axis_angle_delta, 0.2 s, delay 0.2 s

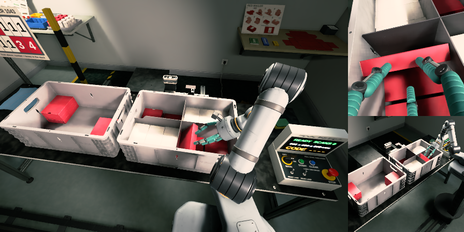R 480 133 182, 0 70 -71, 87 36 35, 71. Base. Head 10 49. Camera 16 180 872, 65 12 -75, 17 -98 0

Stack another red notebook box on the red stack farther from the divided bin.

position: -0.2 1.8 1.3; rotation: 1.00 0.04 0.07 8.6; gripper: 7.0
base: 0.0 0.0 0.0
